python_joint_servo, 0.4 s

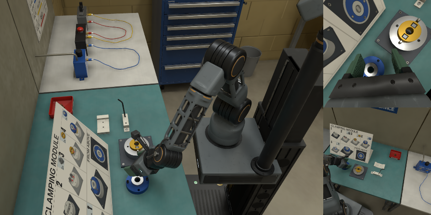R joints -44 21 124 -64 47 -51, 429 188 73, 55 -38 -75, -56 -83 1, 68. Torso joints 505. Base. Camera 390 777 903, -5 -73 -68, -100 3 4
arm.servo_j([-0.772, 0.371, 2.156, -1.110, 0.818, -0.898])
arm.gripper.move(0.068)
torso.move(0.505)
base.move(0.000, 0.000, 0.000)

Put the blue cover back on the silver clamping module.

arm.servo_j([-0.838, 0.448, 2.063, -1.057, 0.862, -0.891])
